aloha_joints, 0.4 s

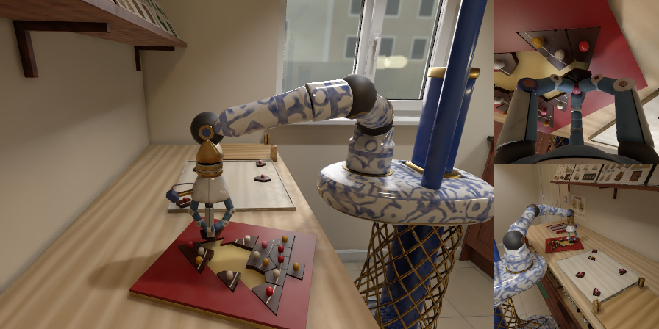R joints -60 71 -65 70 63 75 88, 567 282 53, -1 0 -100, -1 -100 0, 9, tips 0 -13 132, 11 6 132, -11 6 132. Torso joints 581. Base. Camera 525 909 435, -6 -95 -32, -100 6 2
[-1.042, 1.246, -1.137, 1.220, 1.101, 1.314, 1.542, 0.07, 0.000, -0.013, 0.132, 0.011, 0.006, 0.132, -0.011, 0.006, 0.132, 0.581, 0.000, 0.000, 0.000]

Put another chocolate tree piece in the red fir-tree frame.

[-1.046, 1.254, -1.143, 1.227, 1.118, 1.308, 1.535, 0.00, 0.000, -0.011, 0.131, 0.008, 0.004, 0.130, -0.008, 0.004, 0.130, 0.581, 0.000, 0.000, 0.000]
